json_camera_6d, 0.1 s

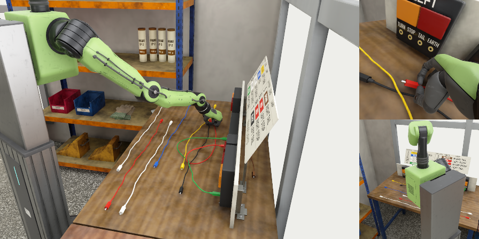R 173 33 1531, -6 72 69, 100 0 9, 0, tips 17 39 105, 22 54 107, 6 45 62, -10 43 56. Base. Camera 697, 0 -90 -44
{"arm": {"position": [0.173, 0.033, 1.531], "rotation": [-0.064, -0.691, 0.720, 0.996, -0.002, 0.087], "gripper": 0.000, "thumb": [0.017, 0.039, 0.105], "index": [0.022, 0.054, 0.107], "middle": [0.006, 0.045, 0.062], "ring": [-0.010, 0.043, 0.056]}, "base": [0.000, 0.000, 0.000]}

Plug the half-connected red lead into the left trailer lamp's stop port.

{"arm": {"position": [0.172, 0.016, 1.522], "rotation": [0.100, -0.686, 0.721, 0.986, 0.164, 0.019], "gripper": 0.000, "thumb": [0.019, 0.050, 0.099], "index": [0.021, 0.045, 0.101], "middle": [0.007, 0.045, 0.063], "ring": [-0.010, 0.043, 0.056]}, "base": [0.000, 0.000, 0.000]}
